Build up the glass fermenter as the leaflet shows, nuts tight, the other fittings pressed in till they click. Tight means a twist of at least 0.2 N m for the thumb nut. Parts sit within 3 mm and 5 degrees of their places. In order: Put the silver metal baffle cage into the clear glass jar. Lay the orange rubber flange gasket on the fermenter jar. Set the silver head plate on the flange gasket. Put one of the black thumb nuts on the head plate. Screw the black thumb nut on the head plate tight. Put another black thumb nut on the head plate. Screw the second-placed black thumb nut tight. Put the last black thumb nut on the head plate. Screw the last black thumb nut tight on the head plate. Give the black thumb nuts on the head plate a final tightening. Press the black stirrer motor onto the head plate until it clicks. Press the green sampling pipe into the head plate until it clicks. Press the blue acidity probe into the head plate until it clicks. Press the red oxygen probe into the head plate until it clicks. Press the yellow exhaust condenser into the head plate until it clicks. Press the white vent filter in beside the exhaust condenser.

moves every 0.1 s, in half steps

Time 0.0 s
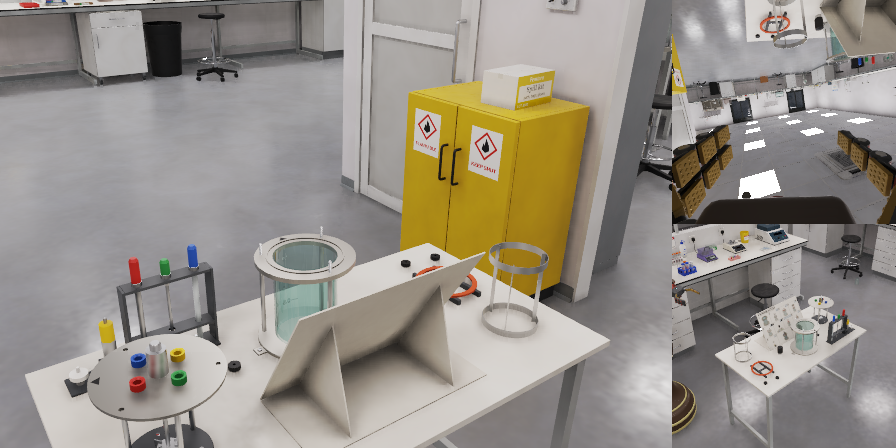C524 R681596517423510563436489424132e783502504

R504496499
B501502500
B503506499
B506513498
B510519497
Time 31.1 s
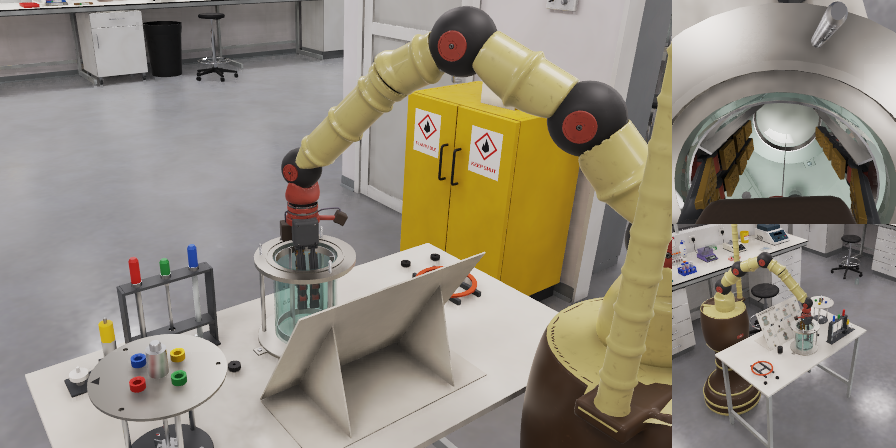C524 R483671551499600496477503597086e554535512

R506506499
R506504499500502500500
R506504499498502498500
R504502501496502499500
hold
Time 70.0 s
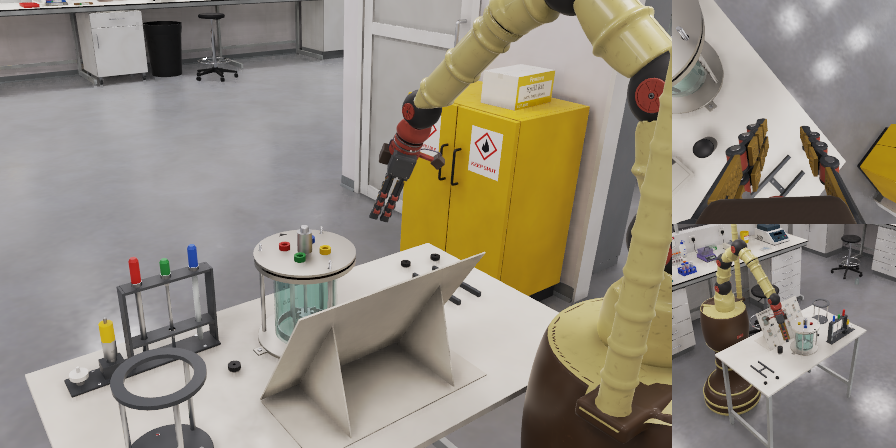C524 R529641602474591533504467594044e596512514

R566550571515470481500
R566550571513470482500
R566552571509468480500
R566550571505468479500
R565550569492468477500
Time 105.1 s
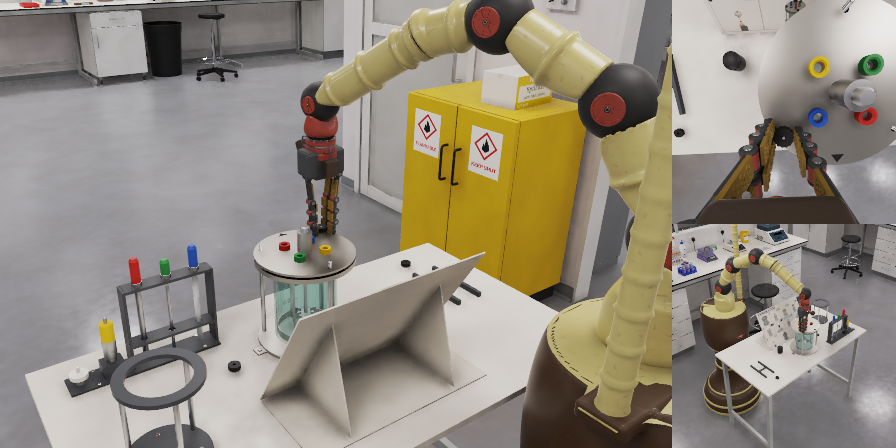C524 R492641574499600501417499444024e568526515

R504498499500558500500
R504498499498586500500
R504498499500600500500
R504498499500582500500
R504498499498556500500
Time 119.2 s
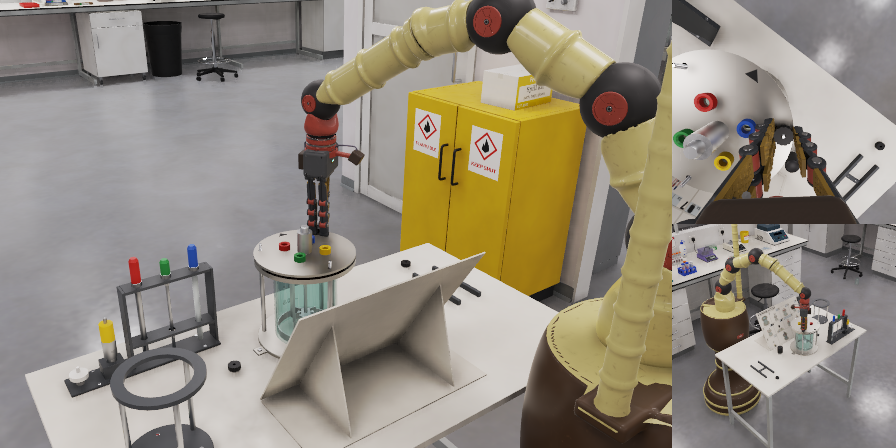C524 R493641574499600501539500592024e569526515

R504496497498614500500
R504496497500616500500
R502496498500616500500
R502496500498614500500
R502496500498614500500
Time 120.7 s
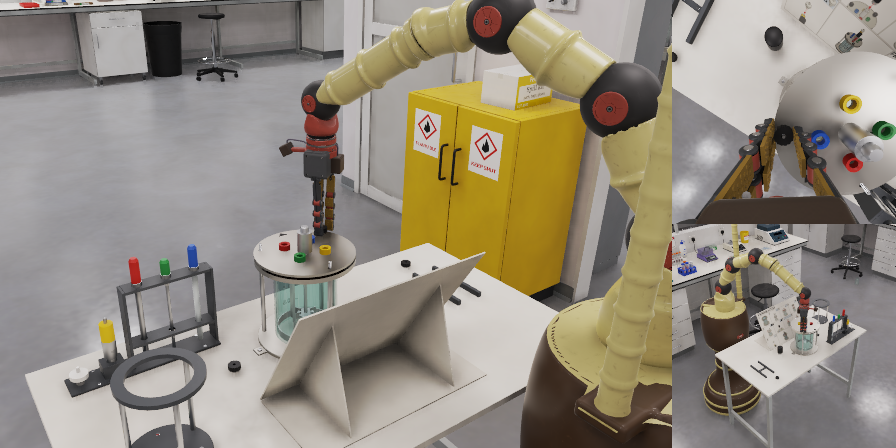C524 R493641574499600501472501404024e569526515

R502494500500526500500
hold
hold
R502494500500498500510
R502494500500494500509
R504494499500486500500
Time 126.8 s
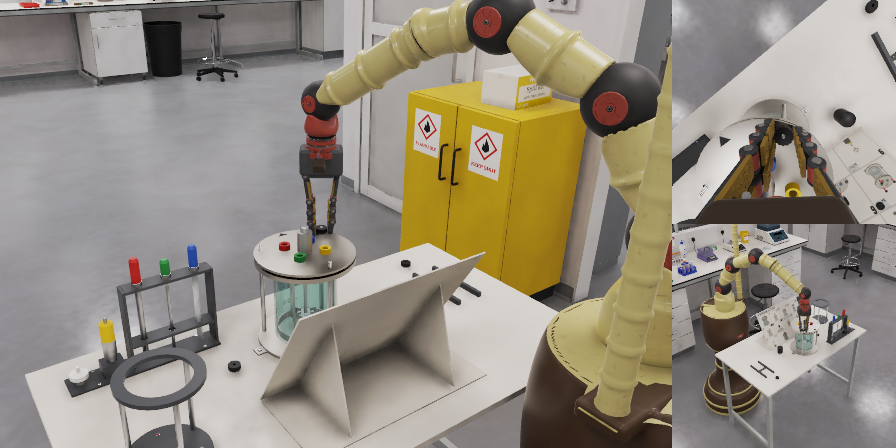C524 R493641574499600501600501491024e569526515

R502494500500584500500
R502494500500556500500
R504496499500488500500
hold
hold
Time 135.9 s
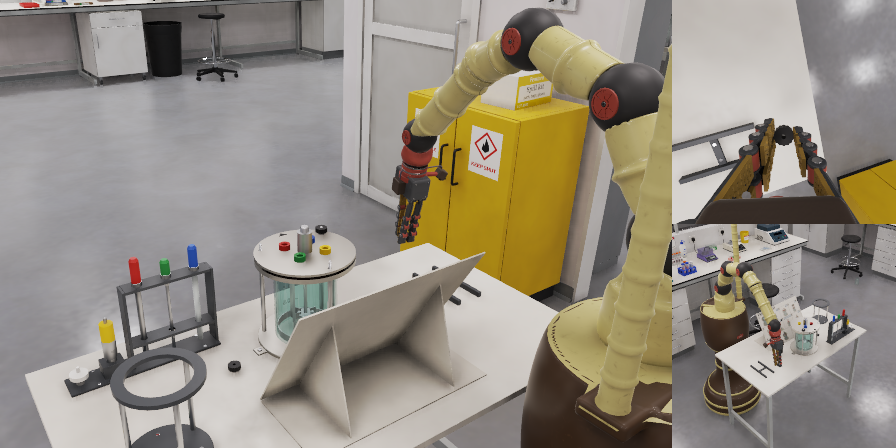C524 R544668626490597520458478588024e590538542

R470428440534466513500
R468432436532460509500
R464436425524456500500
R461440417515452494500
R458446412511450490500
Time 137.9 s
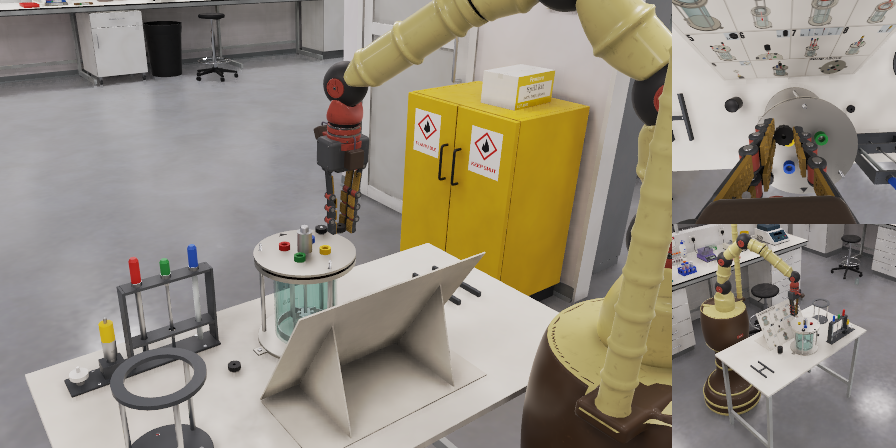C524 R502625540497600503421499439024e586507493

R474498437492462489500
R485514456495474497500
R495516479
R499504494498496500500
R502496500
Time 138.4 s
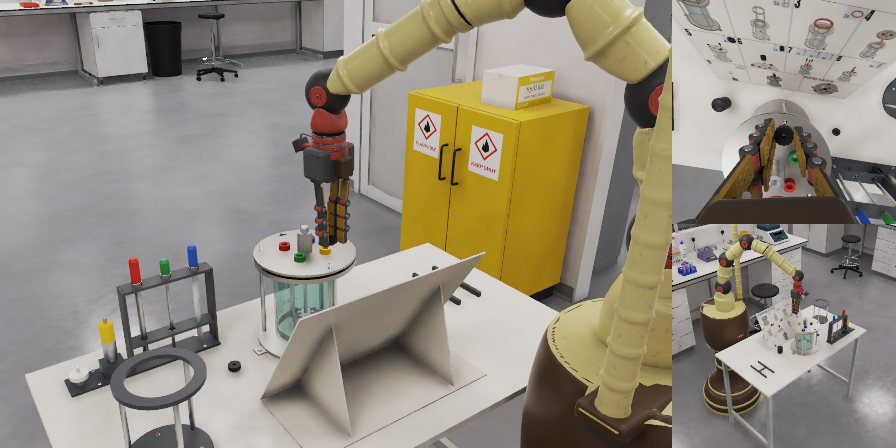C524 R498628532500600500432500427024e581509492

hold
hold
R502500498
R502506500
R502510500500500502500
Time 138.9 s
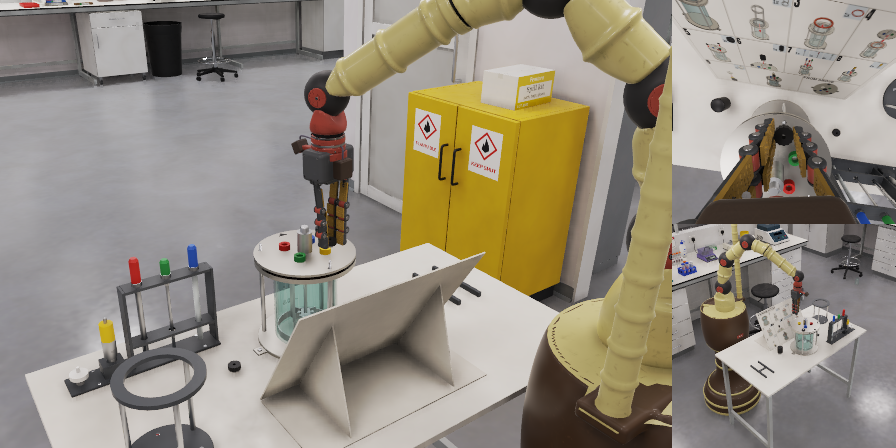C524 R498629532500600500432500427024e580510492

R502508500
R504506499
R504506499
R502508500
R500510500
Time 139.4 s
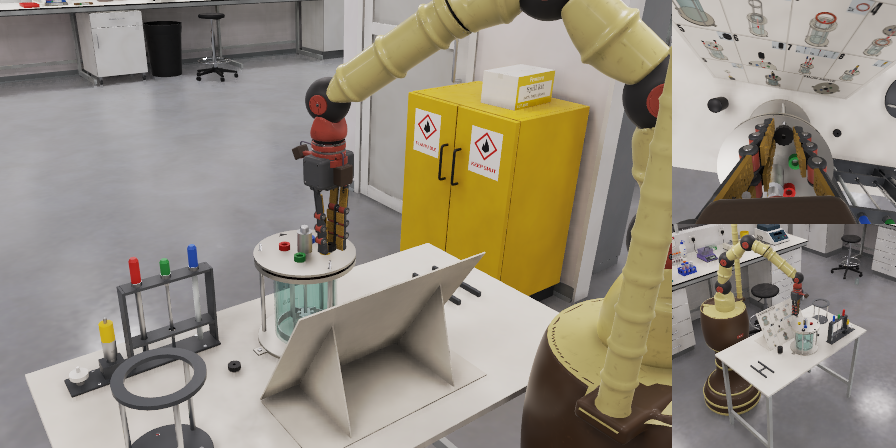C524 R497632532500600500432500427024e580511492

R502510500
R502508500
R504508497
R504508497
R504508499
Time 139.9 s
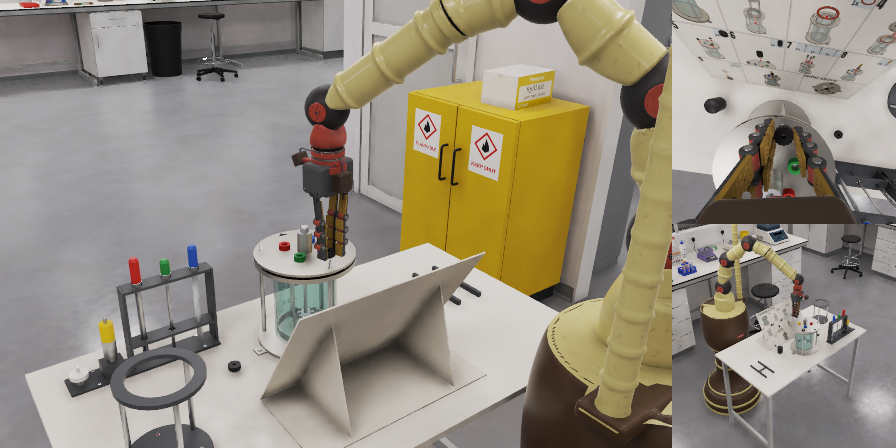C524 R497635532500600500432500427024e578512493

R502508500
R502508500
R504508499
R504508499
R504512499
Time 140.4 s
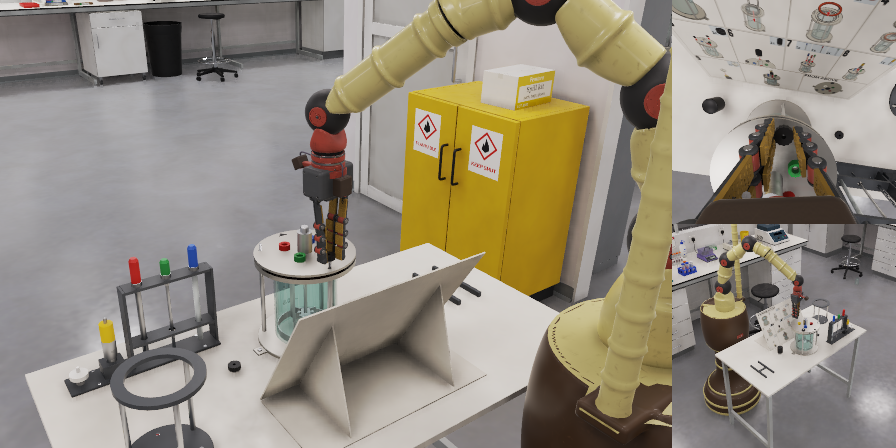C524 R497637532499600500432499427024e577512493

R502498500500500500500
hold
hold
hold
hold
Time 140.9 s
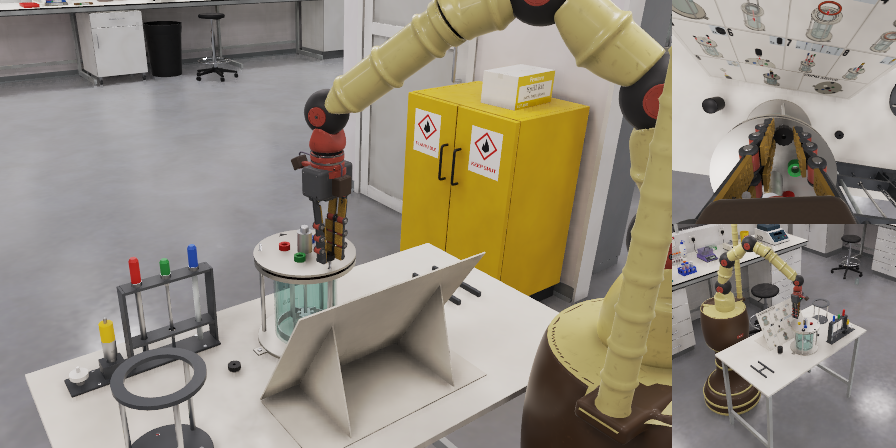C524 R497637532500600500432500427024e577513493

hold
hold
R506498499
R506500499
hold
hold
R506502499
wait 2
R504502497
hold
R504502499
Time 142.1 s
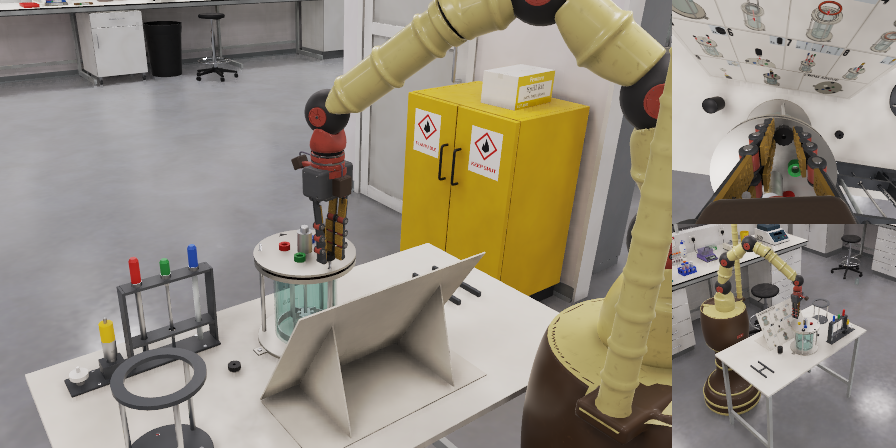C524 R497637532499600500432500427024e577513493

R504502501
hold
R506500501
hold
R508502499
hold
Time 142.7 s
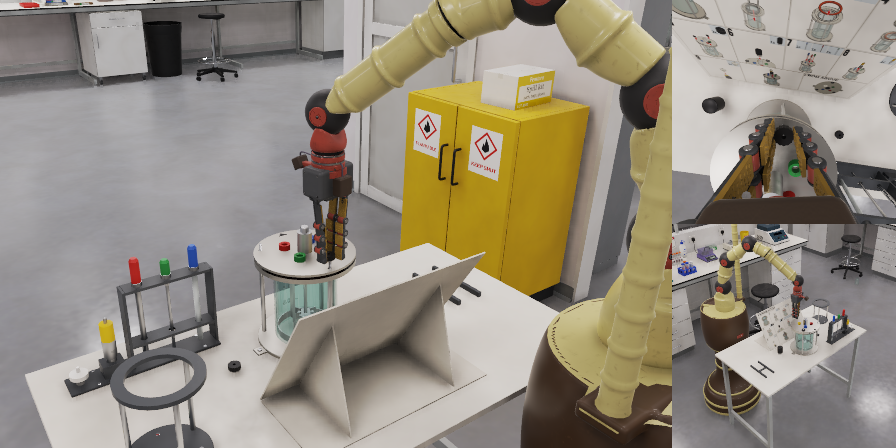C524 R497637532499600500432499427024e578512493

R508500497
R505500495
R505502493
R503502493
R499502496
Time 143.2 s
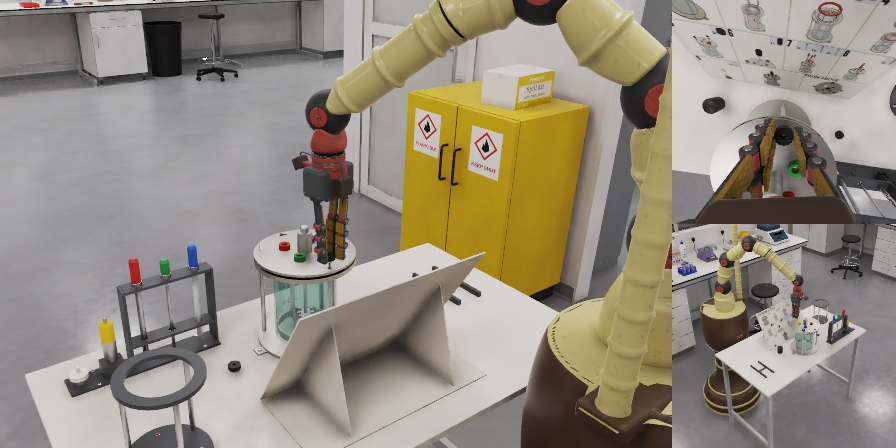C524 R497637532499600500432500427024e578512493

R499502496
R497502496
R498502500500500500500
R501502504
R503500506
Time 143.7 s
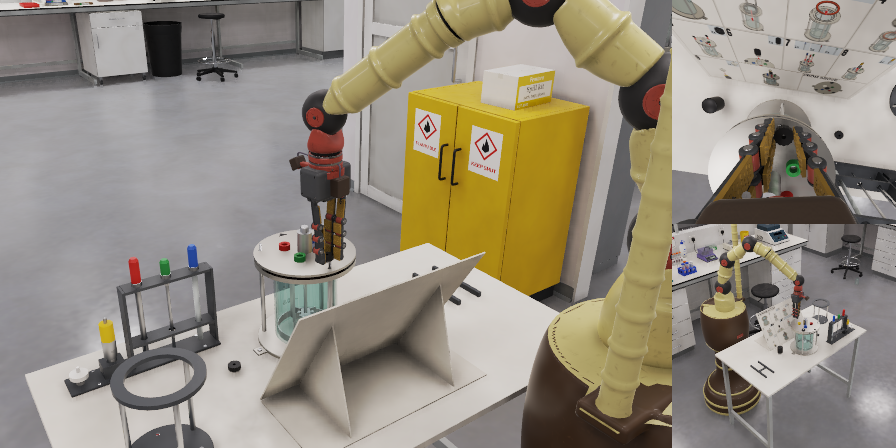C524 R496637532500600500432500427024e576513493

R505500507
R507500507
R511502504
R510500500
R510500496
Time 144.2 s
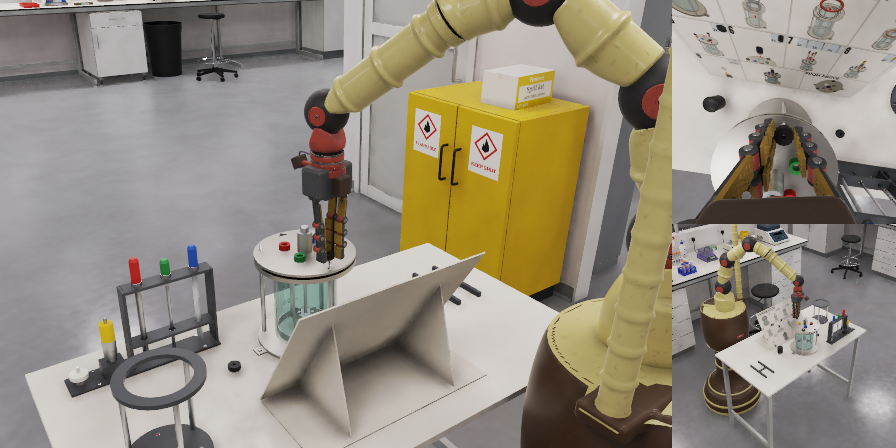C524 R497637533499600500432500427024e577513494

R510502496
R509502494
hold
R509502493
hold
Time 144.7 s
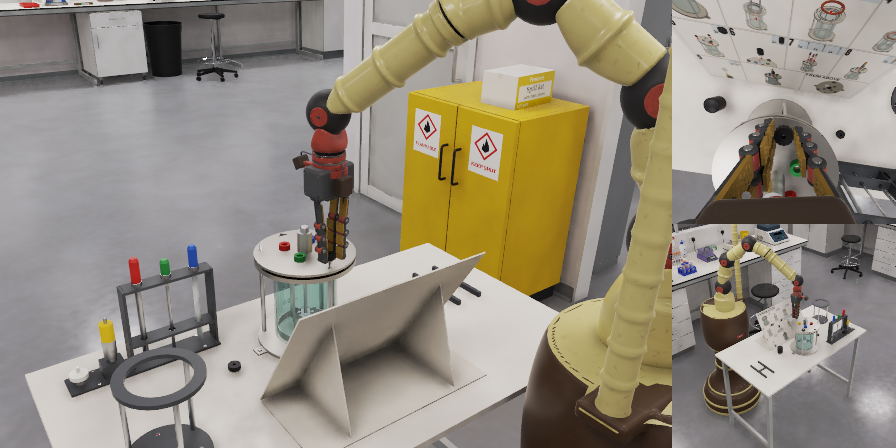C524 R497637533499600500432500427024e578512493

R505502493
R504498497
R504498499
hold
R504500499
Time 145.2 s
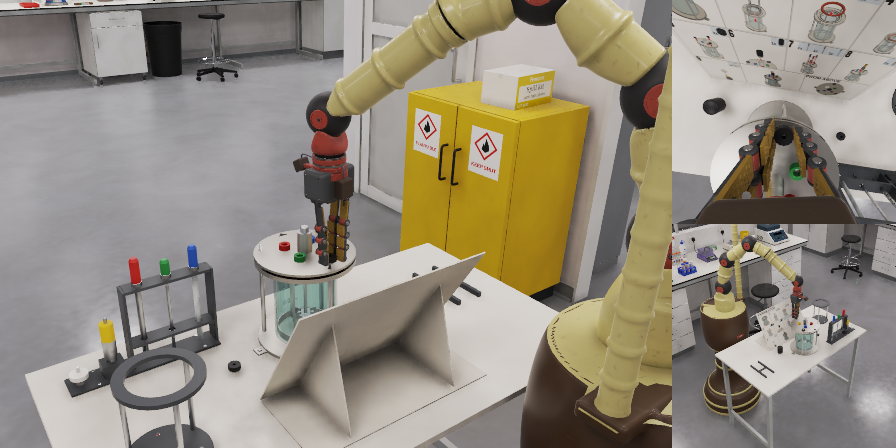C524 R498638532500600500432500427024e578512493

R504502499
R504504499
R504502499
R504502499
R504502499
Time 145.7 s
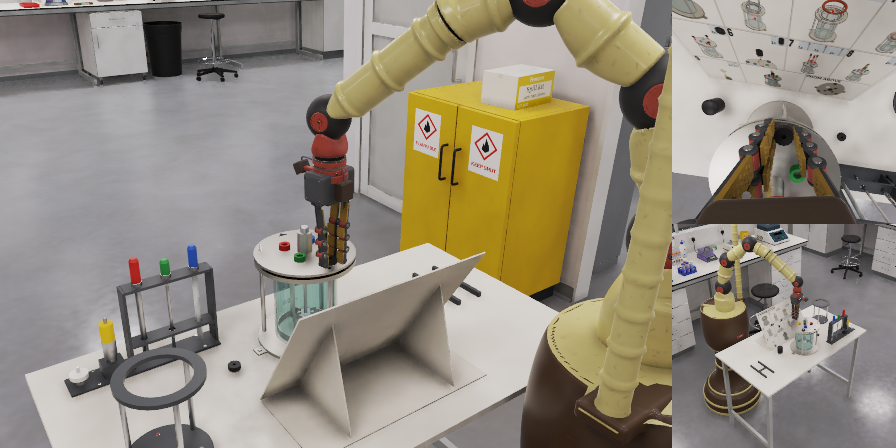C524 R498639532500600500432500427024e577513493

R504502499
R504502499
R504502499
R504502499500500502500
R504504499
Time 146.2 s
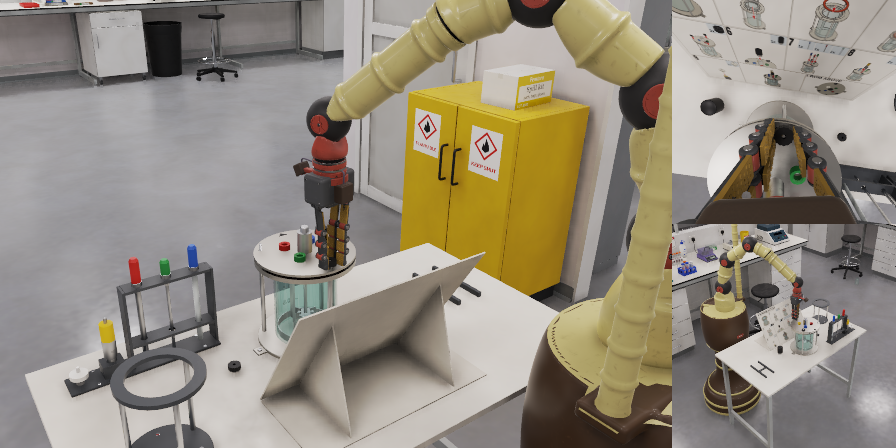C524 R498640532499600500432500427024e577513494

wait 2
R502504500
hold
R502502500
R502496500
hold
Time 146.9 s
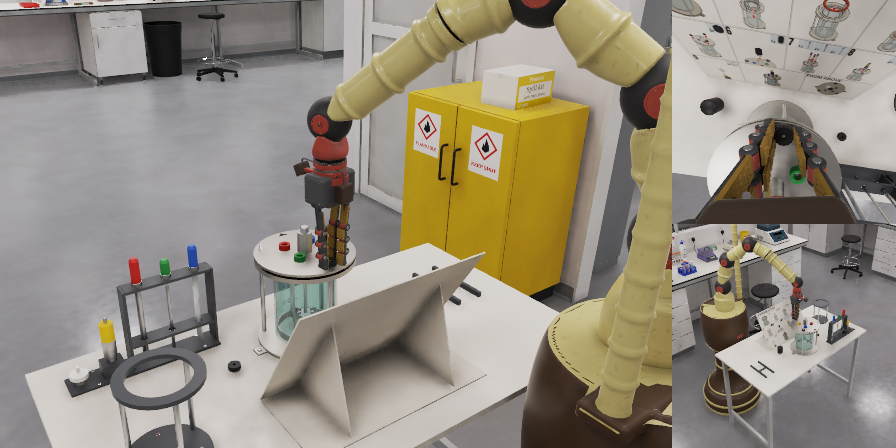C524 R498640532499600501432500427024e577513494

hold
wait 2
R502496500500504500500
R502496500500528500500
R502496500500556500500
R502496500500584500500
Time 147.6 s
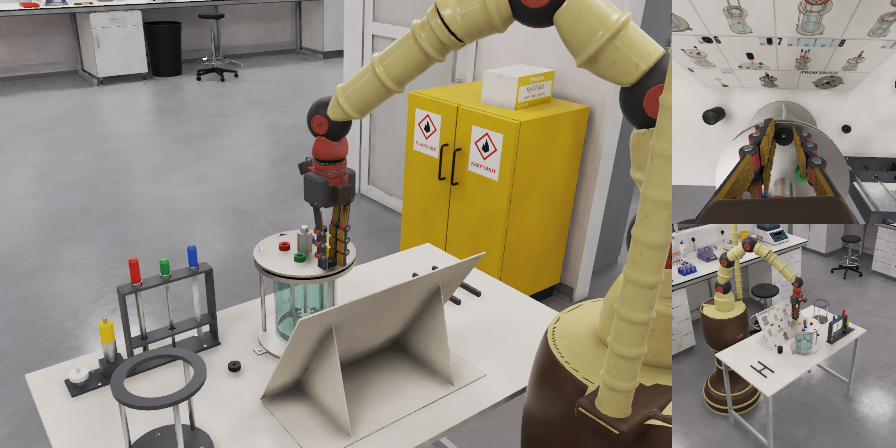C524 R498640532499600500419500442024e577513494

R502496500500604500500
R502496500502614500500
R502496500502616500500
R504496499500614500500
R504496499500614500500
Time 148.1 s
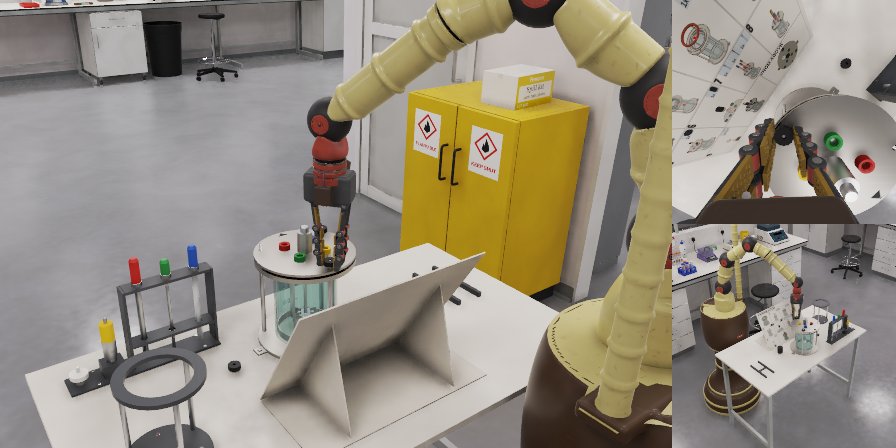C524 R498640532499600500407499537024e577513494

R504496499500616500500
R504496499500616500500
R504496499500616500500
R504496499500614500500
R504496499500614500500
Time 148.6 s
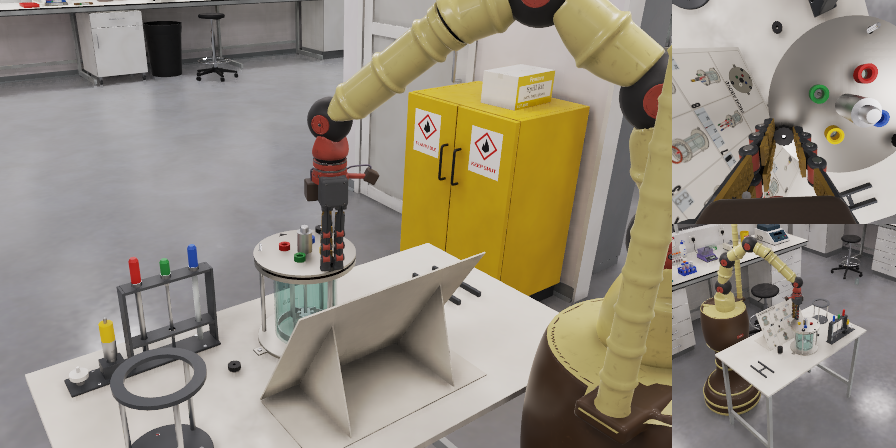C524 R497640532499600500487499599024e577513494

R504496499500616500500
R504496497500616500500
R504496497500614500500
R504496497500614500500
R504496497500616498500
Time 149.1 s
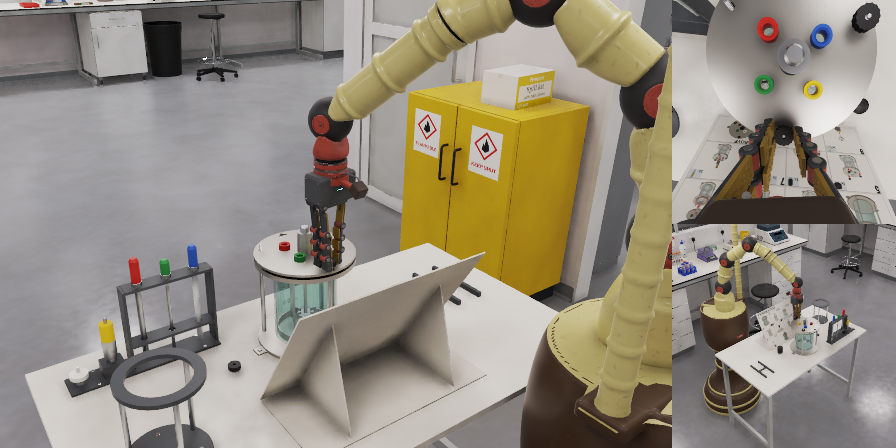C524 R498640532498600501579501561024e577513494

R504496497500616498500
R504496497500616500500
R504496497502614500500
R502496498500614498500
R502496498500616500500
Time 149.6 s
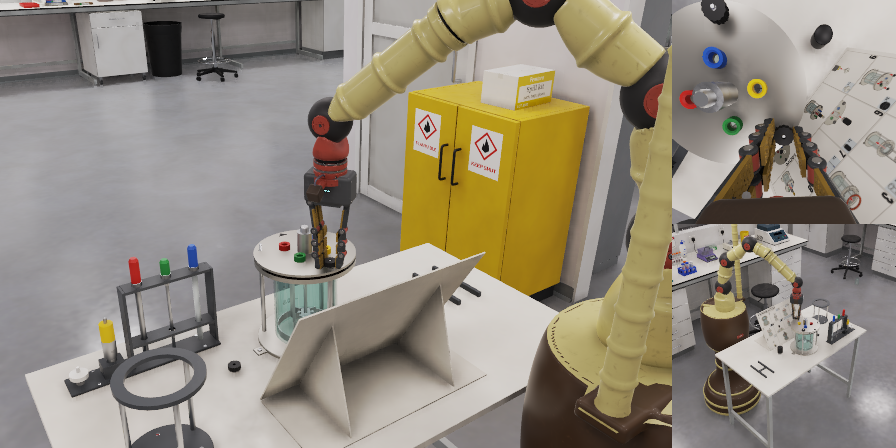C524 R498640532499600501592501461024e577513493

R502496498500616500500
R502496498500614500500
R502496498500614500500
R502496498500616500500
R502496500500608500500
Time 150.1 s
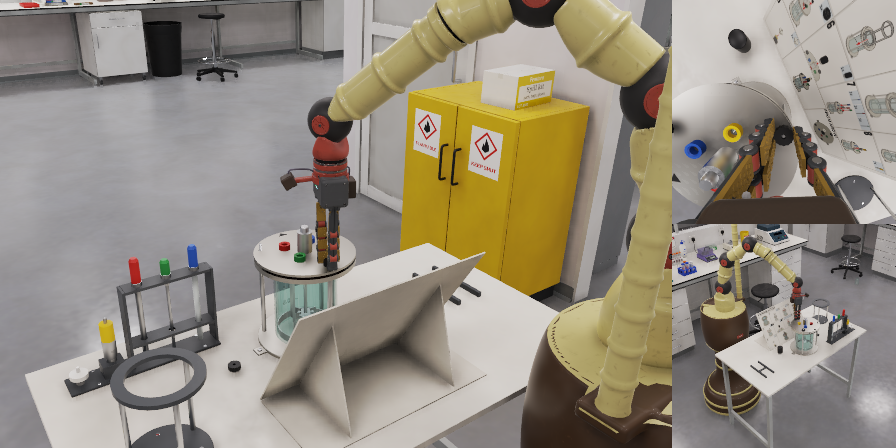C524 R498640532499600501512501401024e577513493

R502496500500568500500
R502496500500526500500
hold
hold
R502496500500498500510
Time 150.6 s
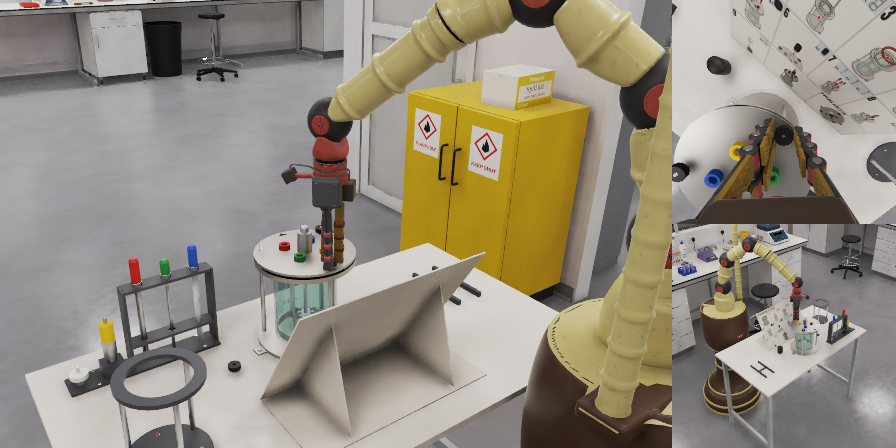C524 R498640532499600501481500402024e577513494

R502496500500494500509
R502496500500486500500
R502496500500472500500
R504494499500436500500
R504496499500402500500
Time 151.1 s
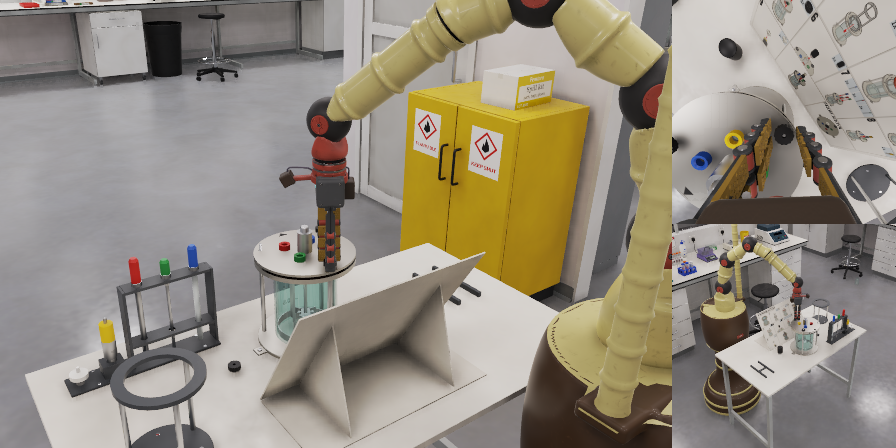C524 R497640532499600501506501400034e577513494

R504496499500384500500
R504496499498382500500
R504496499498382500500
R504496499500382500500
R504496497500380500500
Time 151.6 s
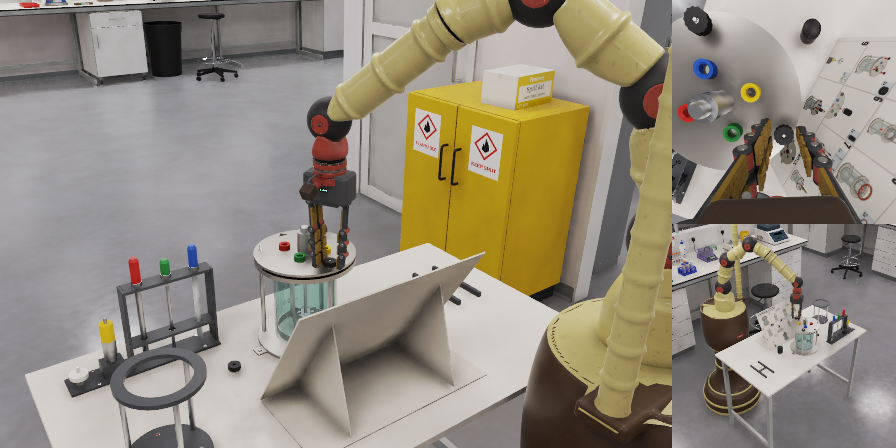C524 R498640532499600501595501468033e577513494

R502496498500380500500
R502496500498382500500
R502496502498382500500
R504496501500382500500
R504496499500382500500
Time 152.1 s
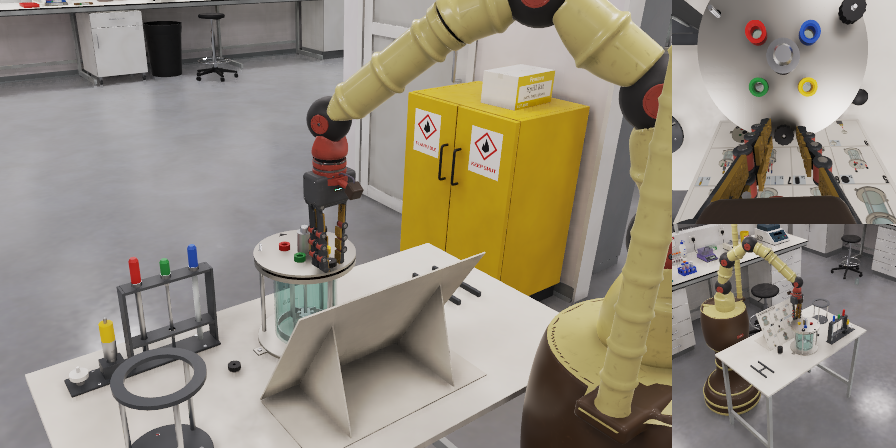C524 R498640532499600501573500569033e577513494

R504496497500382500500
R502496500498382500500
R502498500498382500500
R502496500500382502500
R504496499500380502500
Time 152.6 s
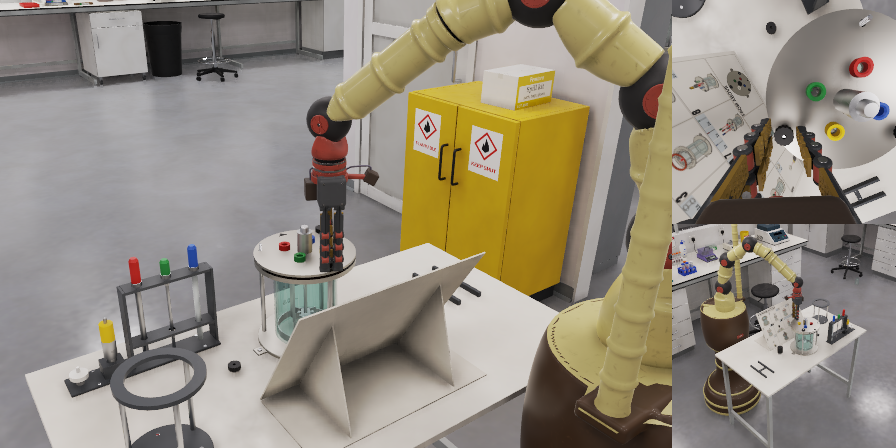C524 R497640532499600500484499599033e577513494

R504494499500380500500
R504496499500382500500
R502498500500382500500
R504498499500382500500
R504496499500382500500
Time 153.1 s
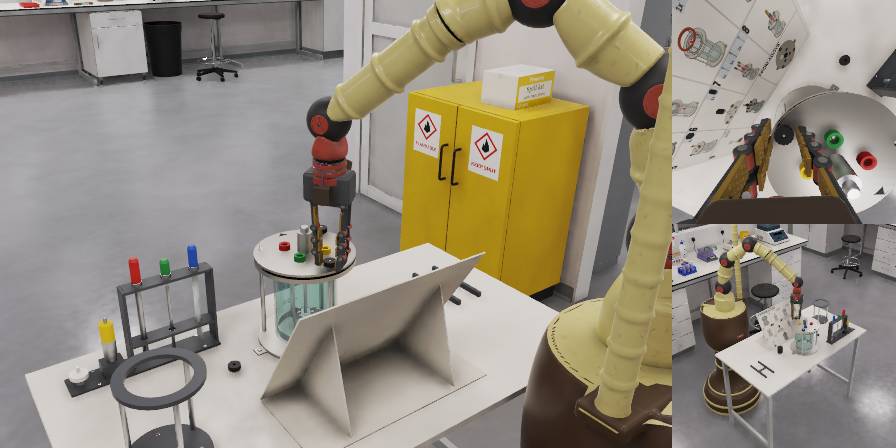C524 R498640532499600501402499521033e577513494

R504494499498382500500
R502496500498382500500
R502496500500382502500
R502496500500388502500
R504496497500428500500
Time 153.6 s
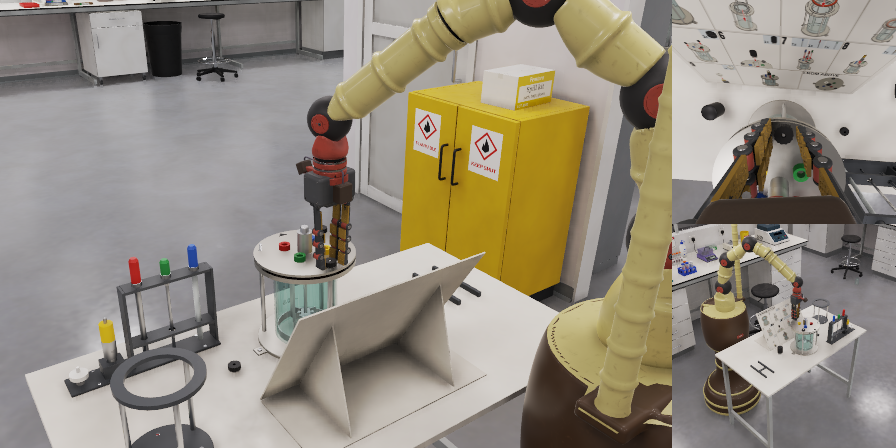C524 R497640532499600501431500427033e577513493

hold
hold
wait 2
R504496501
R506496501
hold
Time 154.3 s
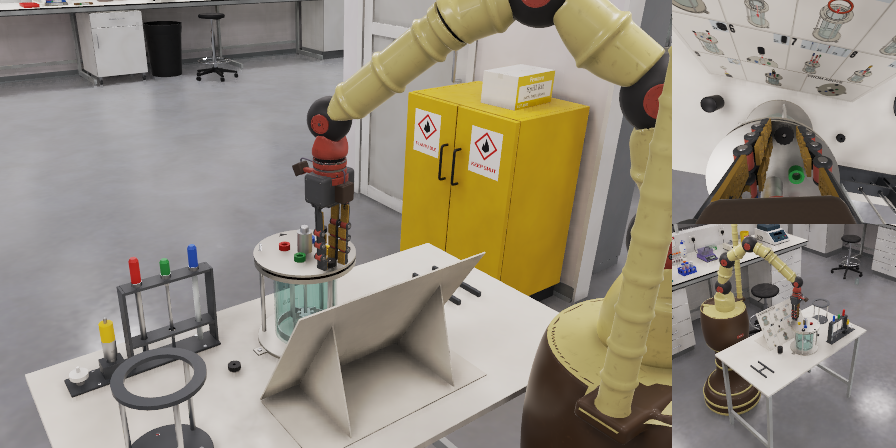C524 R498640532499600501434500425034e577513493

hold
hold
R502496500500502500467
R502496500500504500500
R504498499500506500500
R504498499500512500500
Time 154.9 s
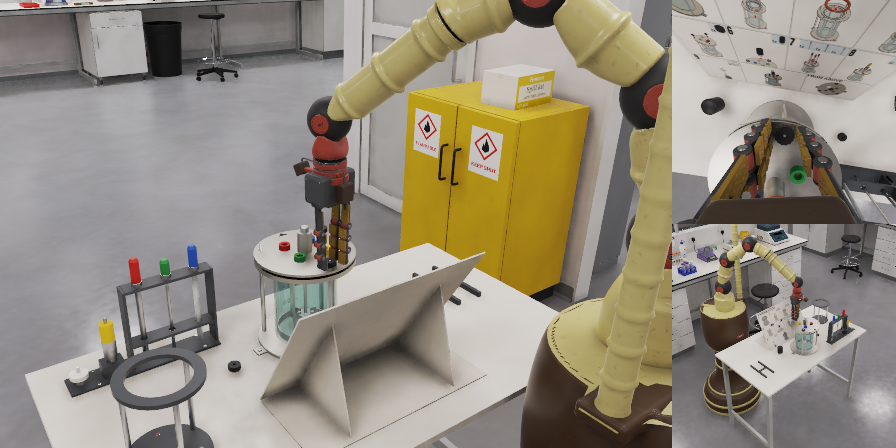C524 R498640532499600501432500427033e577513494

R504498499500534502500
R502496500500560502500
R504496501500586500500
R504496501500604500500
R504496501500612500500
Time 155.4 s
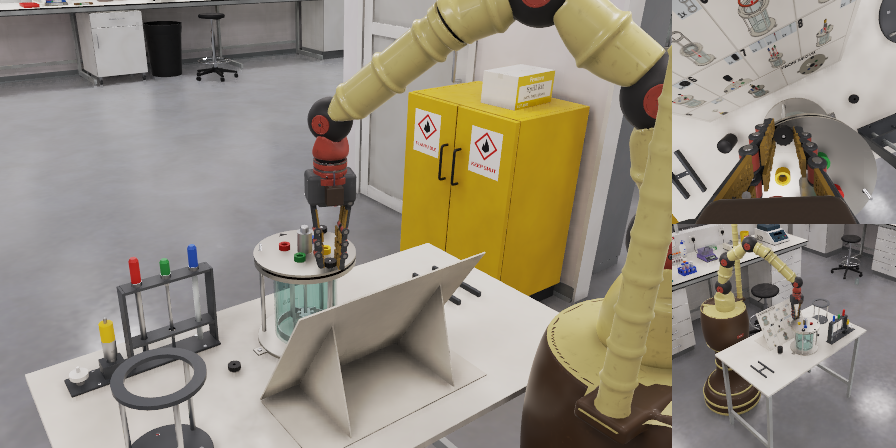C524 R498640532498600500401499488024e577513494

R506496501500614500500
R506496501502616498500
R506496501500616498500
R506496501500616500500
R506496501500614500500
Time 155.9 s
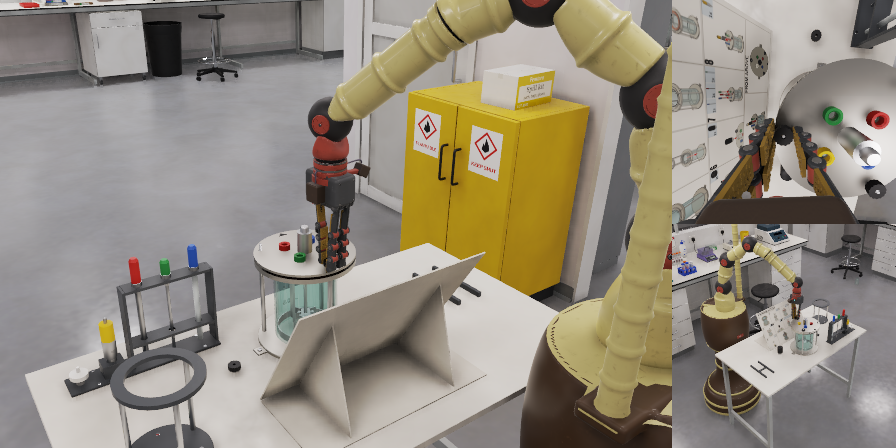C524 R497640532498600500440499580024e577513494

R506496501500614498500
R506496501500616498500
R506496499500616498500
R506496499500614498500
R506494499500614498500
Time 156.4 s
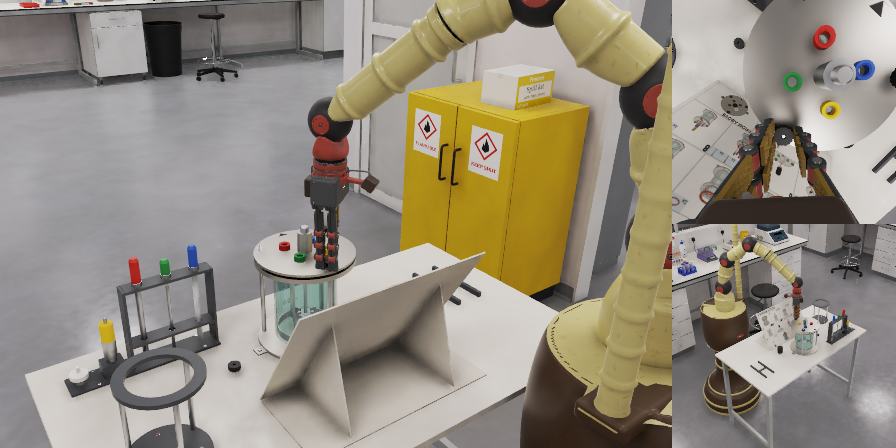C524 R497640533498600501539500592024e577513494

R506494499500616498500
R506494499500616500500
R506494499500616500500
R506494499500614498500
R506494499500614498500
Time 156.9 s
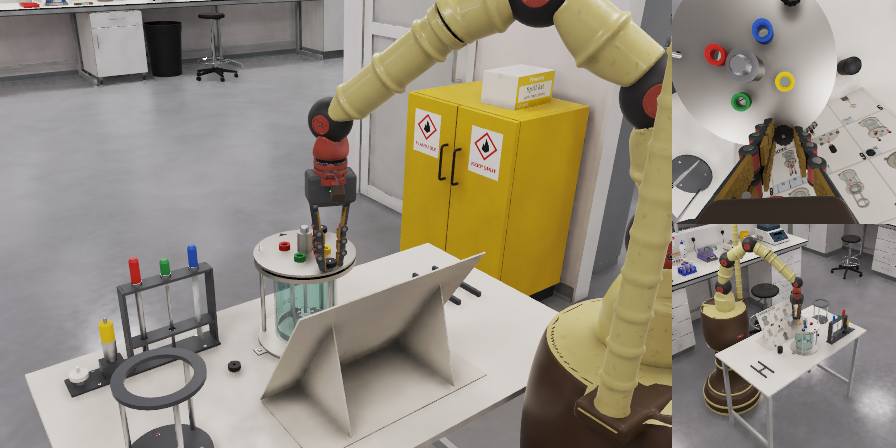C524 R498640533499600500599501513024e577513494

R504494499500616500500
R504494499500616500500
R504494499500614500500
R504494499500614498500
R504494499500614498500
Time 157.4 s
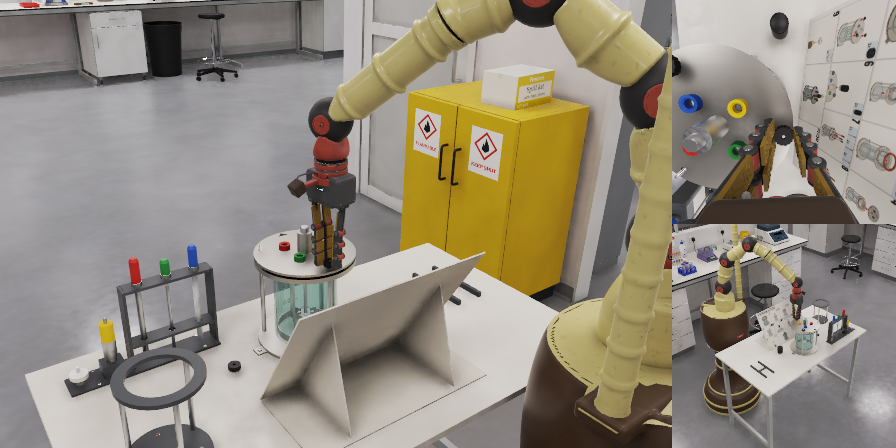C524 R498640532499600500568501427024e577513494

R504494499502616500500
R504494499502616500500
R504494499500606500500
R504494501500568500500
hold
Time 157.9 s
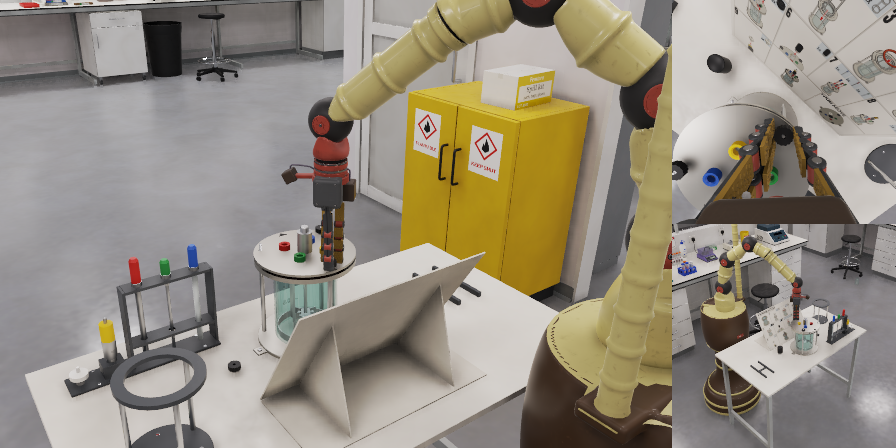C524 R498640532499600500482500402024e577513493

hold
hold
R504496499500500500500
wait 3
R504496501500496500510
R504494501500492500509
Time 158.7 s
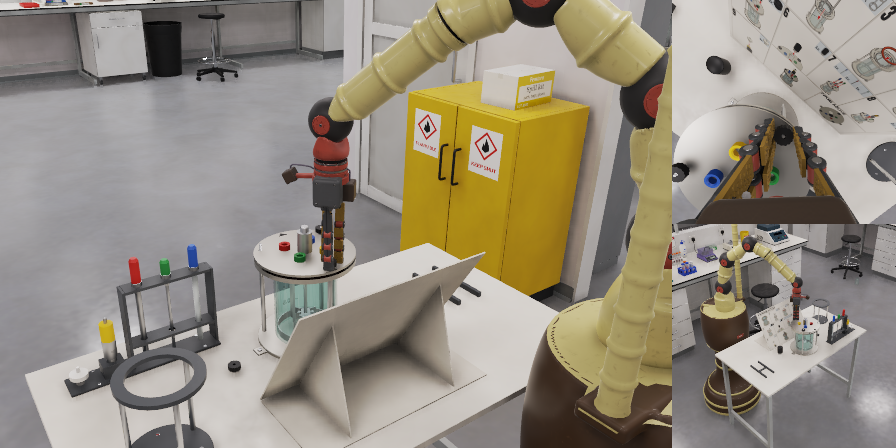C524 R498640532499600500482500402024e577513494

R504494501500484500500
R504494501500470500500
R504494501500436500500
R502496500500402500500
R502498500500384500500
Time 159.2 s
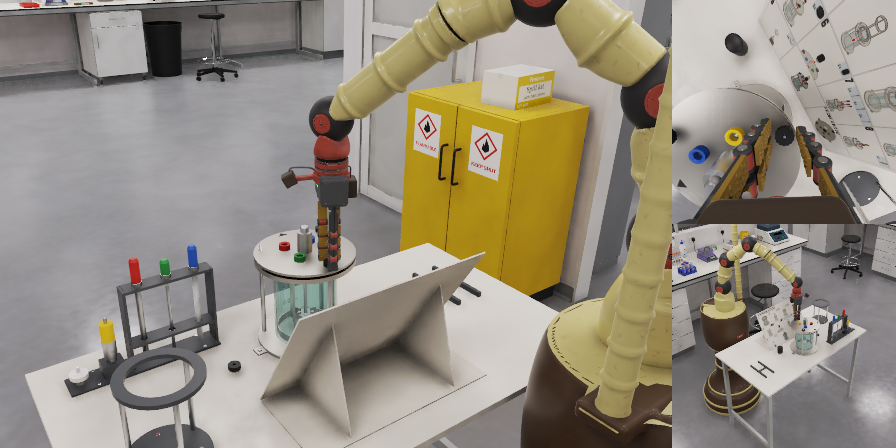C524 R498640533499600501516501401033e577513494

R502498498500382500500
R504496499500382500500
R504496499500382500500
R504496499500382500500
R504496499500382500500
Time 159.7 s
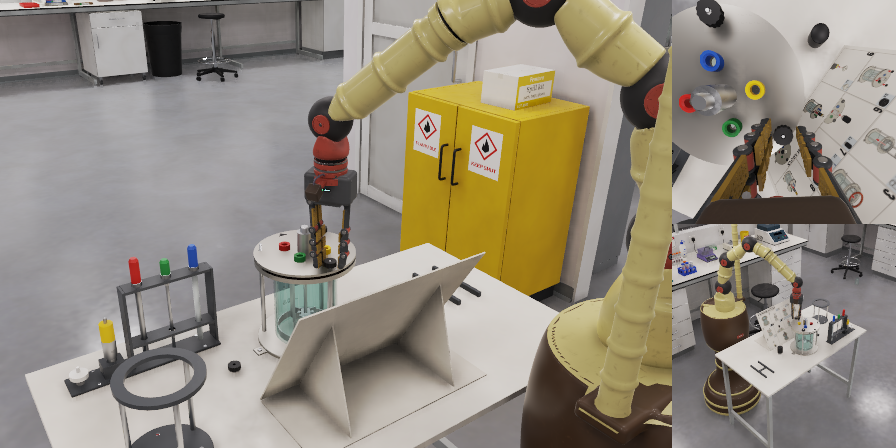C524 R498640532499600501598501478033e577513493

R502496500500382500500
R502496500498382500500
R502496500498380500500
R504498499500382500500
R504496499500382500500
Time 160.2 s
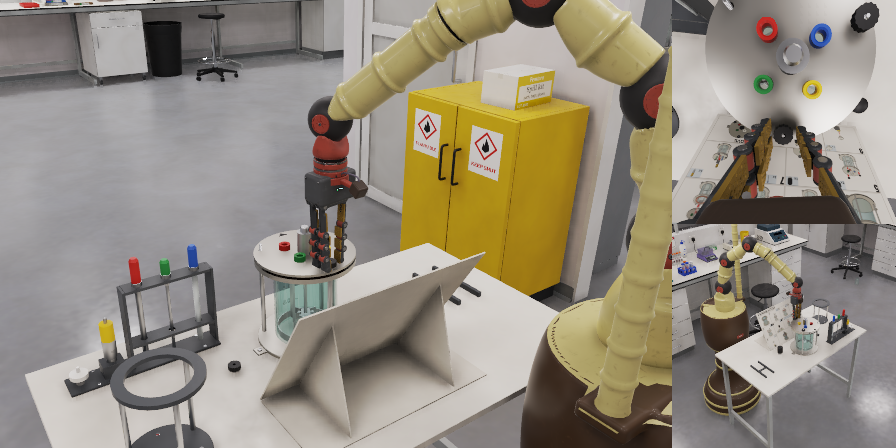C524 R498640533499600500573501569033e577513494

R504496499500382500500
R502496500500382500500
R504498499500382500500
R504496499500382500500
R504496499500382500500
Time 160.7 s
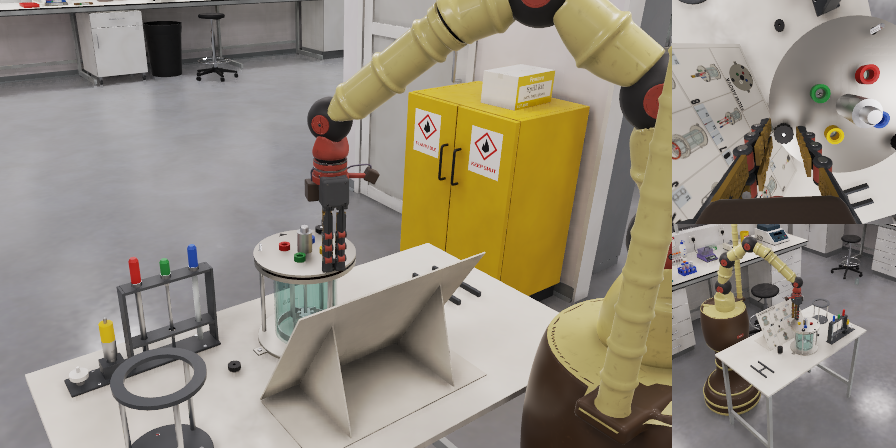C524 R498640532499600501463499593033e577513494

R502496500498382500500
R502496500498382500500
R502496500500382502500
R504496499500382502500
R504496497500382500500
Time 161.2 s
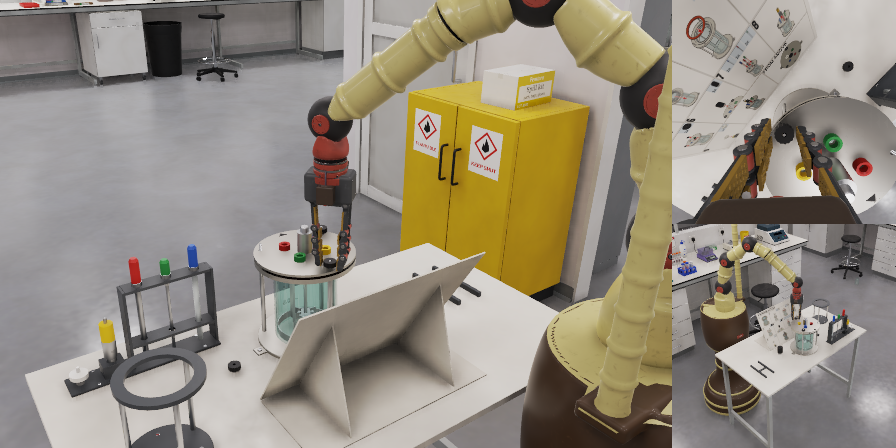C524 R498640532499600501401499512033e577513494

R504496499500382500500
R502498500500380500500
R504498499498388500500
R504496499498430500500
R502494500500474500500
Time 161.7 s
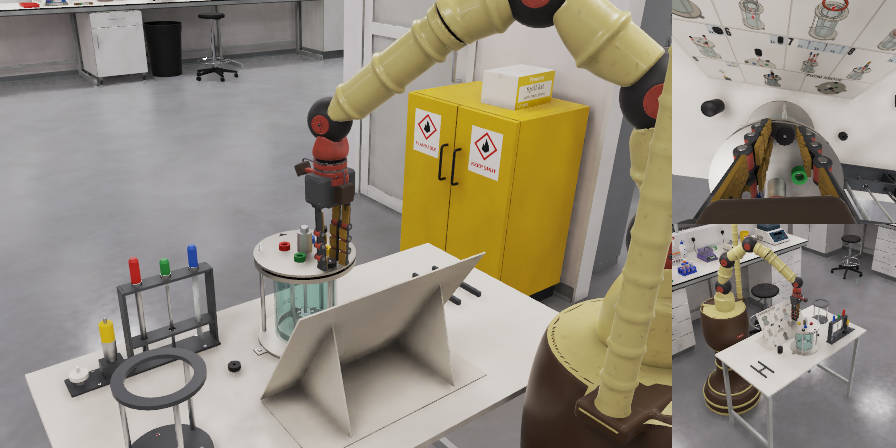C524 R498640532499600500433500426033e577513494

hold
hold
R504498499500504502467
R504498499500506502500
R504498499500508500500
